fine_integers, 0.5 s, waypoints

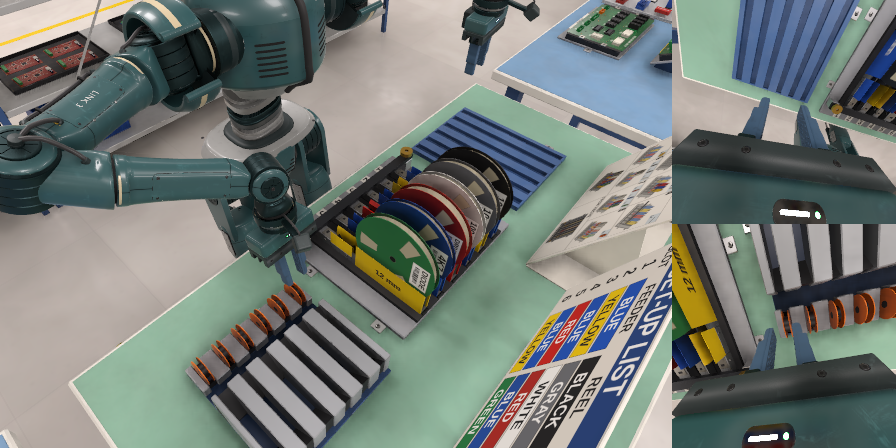R 366 -252 85, 21 0 -98, 0 -100 0, 24. L 321 363 218, 1 1 -100, 11 -99 -1, 40. Base. Camera 734 -545 757, -44 48 -76, 73 68 1
36564,-25247,8481,-31187,38,-3386,2401,32060,36314,21834,-31258,-1669,-151,3987,0,0,0

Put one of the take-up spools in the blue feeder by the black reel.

36147,-25669,4267,-31241,55,-3339,2401,32074,36360,21856,-31264,-1670,-154,3987,1,2,0
